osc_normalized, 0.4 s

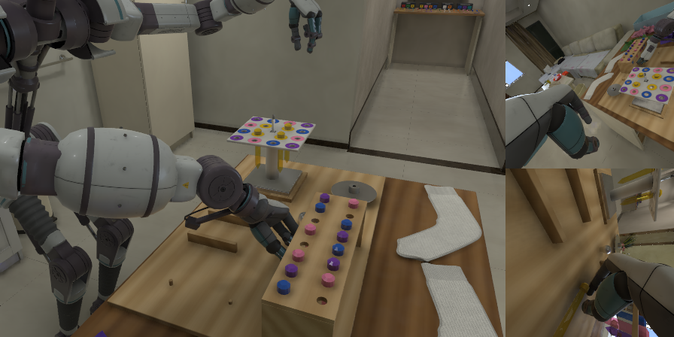R 895 -141 35, 69 -13 -71, -1 98 -19, 3, tips 22 42 153, 24 75 155, 9 54 93. L 672 483 346, 1 0 -100, -91 42 -1, 17, tips 22 -32 153, 23 -85 155, 9 -54 93. Base. Camera 1095 -751 571, -39 80 -45, 90 44 -1

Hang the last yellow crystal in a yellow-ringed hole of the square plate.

[-0.056, -0.033, 0.001, 0.007, 0.016, -0.001, 0.94, 0.000, 0.000, 0.000, 0.000, 0.000, 0.000, 0.000, 0.000, 0.000, 0.000, 0.000, 0.000, 0.000, 0.000, 0.000, 0.72, 0.000, 0.000, 0.000, 0.000, 0.000, 0.000, 0.000, 0.000, 0.000, 0.000, 0.000, 0.000]
